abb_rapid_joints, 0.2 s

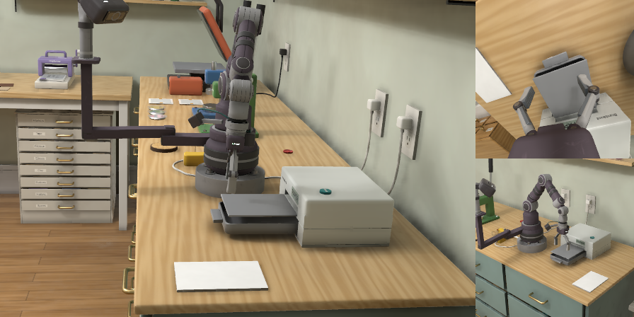R joints -5 29 -15 108 -5 43 -88, 255 -37 99, 0 -5 -100, -99 10 0, 76. Camera 1437 -216 502, -95 15 -28, 14 99 5
MoveAbsJ [-4.9,28.7,-14.5,108.2,-5.3,43.4,-88.4], vmax, fine, tool0;
g_MoveTo 76.1;

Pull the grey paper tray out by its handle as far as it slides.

MoveAbsJ [-2.3,34.8,-17.4,111.7,-6.4,33.5,-97.6], vmax, fine, tool0;
g_MoveTo 92.0;
